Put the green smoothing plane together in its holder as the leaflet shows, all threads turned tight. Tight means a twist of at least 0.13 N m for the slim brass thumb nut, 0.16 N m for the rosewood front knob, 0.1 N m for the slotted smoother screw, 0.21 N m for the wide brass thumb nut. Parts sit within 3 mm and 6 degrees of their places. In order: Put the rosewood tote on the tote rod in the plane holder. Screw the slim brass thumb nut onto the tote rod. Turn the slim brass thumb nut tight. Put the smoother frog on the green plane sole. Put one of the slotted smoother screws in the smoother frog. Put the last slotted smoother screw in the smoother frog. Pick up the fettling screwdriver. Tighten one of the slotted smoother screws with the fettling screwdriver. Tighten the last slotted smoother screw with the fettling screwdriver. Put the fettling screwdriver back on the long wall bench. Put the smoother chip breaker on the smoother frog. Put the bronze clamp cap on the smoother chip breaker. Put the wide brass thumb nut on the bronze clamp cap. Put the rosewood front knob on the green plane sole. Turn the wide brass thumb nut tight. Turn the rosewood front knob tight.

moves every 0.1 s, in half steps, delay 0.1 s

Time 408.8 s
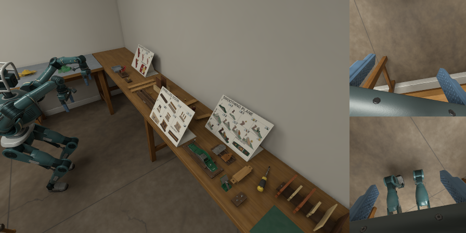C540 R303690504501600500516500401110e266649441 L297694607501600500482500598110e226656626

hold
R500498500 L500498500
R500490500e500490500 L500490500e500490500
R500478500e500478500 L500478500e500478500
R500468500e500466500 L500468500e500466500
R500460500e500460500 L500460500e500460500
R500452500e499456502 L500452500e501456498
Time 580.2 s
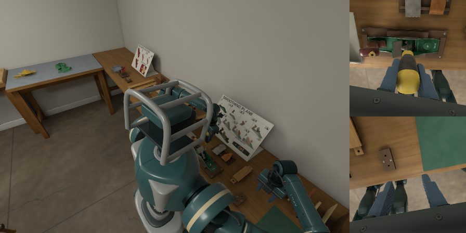C540 R602690339500600500557500418050e598644265 L550691428500600499541499409029e488632470

L499500508
L500500506
L500498506
L498498506
L499498504
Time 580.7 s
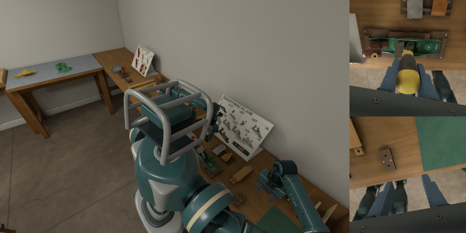C540 R602690339500600500557500418050e598644265 L550691430500600499541499409029e487632470

L501492498
L501486492
L500478489
L501472492
L500472494
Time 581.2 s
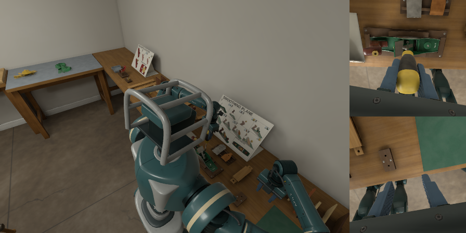C540 R602690339500600500557500418050e598644265 L550688428500600499541499409029e487631470

L499478496
hold
hold
hold
L502502501500542500500
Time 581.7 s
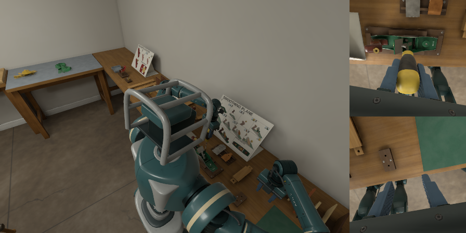C540 R602690339500600500557500418050e598644265 L550684428500600499541499409029e487629470

L501506503502584501500
L499508502502600501500e502508501
L499508502500602500500e500504500
L499508502500602500500
L499508502500600500500
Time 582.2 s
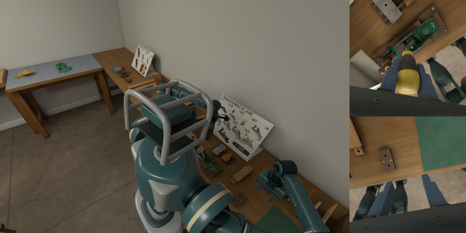C540 R602690339500600500557500418050e598644265 L550686428500600500455500411029e488631470

L499508502500600500500
L499508502500600500500
L499512502500588500500
L500516500499572502500
L500514500499542502500e503500499
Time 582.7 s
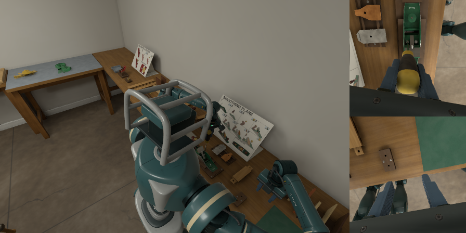C540 R602690339500600500557500418050e598644265 L550689429500600500403500475029e488635470

L500512500500514500500e500498500
L500510500
L500510500
hold
hold
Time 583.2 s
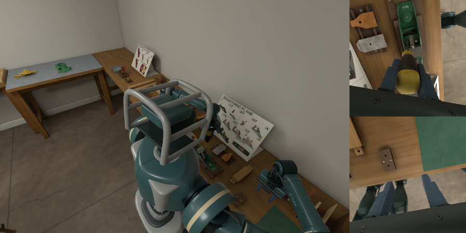C540 R602690339500600500557500418050e598644265 L550691429500600500402500481029e488635470

L501500496504500501500
L503496492508494503500
L503496491509460505500
L505498491507432505500
L504500495504450501500
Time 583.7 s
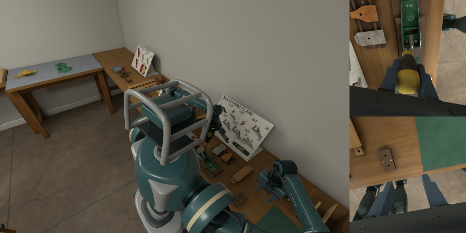C540 R602690339500600500557500418050e598644265 L551691427496600505408498462029e491634469

hold
R500500500 L500498500
hold
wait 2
L498502499
hold
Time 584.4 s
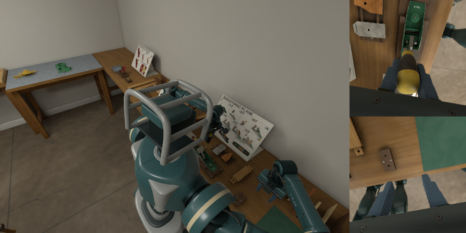C540 R602690339500600500557500418050e598644265 L551691427495600505414499449029e493634468

L502502501
L504502501
L505500504
L505500504
L505502504
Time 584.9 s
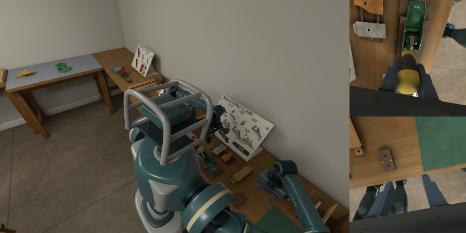C540 R602690339500600500557500418050e598644265 L552691427495600505414498449029e494634468

L503500503
L502502501
L499502497
L495502496
L493502495
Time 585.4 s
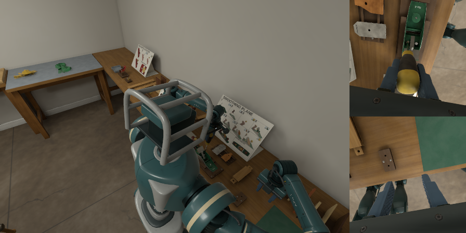C540 R602690339500600500557500418050e598644265 L552691427495600505414499449029e494634468

L491502495
L493502495
L496500501496500501500
L497500508492500499500
L499500510491500497500
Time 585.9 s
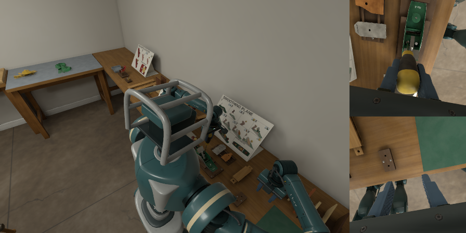C540 R602690339500600500557500418050e598644265 L551692427498600505414501449029e492634469

L501500509491500497500
L501502504
L497504501
L496502499
hold
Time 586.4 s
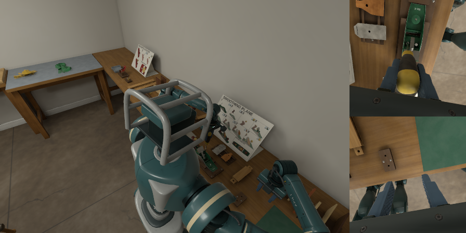C540 R602690339500600500557500418050e598644265 L550692428500600500414500449029e488636470

hold
hold
L500502500499548502500
L502502501499598502500e505500498
L502502501499616502500
L502502501500610500500
